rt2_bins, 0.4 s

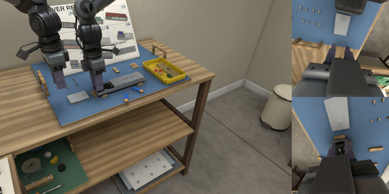R 275 104 50, -8 0 -100, 100 0 -8, 29. L 277 241 109, 0 1 -100, -100 0 0, 31. Base. Camera -412 356 530, 65 -47 -60, -56 -83 4

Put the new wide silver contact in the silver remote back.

0 127 128 126 128 114 127 254 128 128 128 128 128 128 170 128 128 128
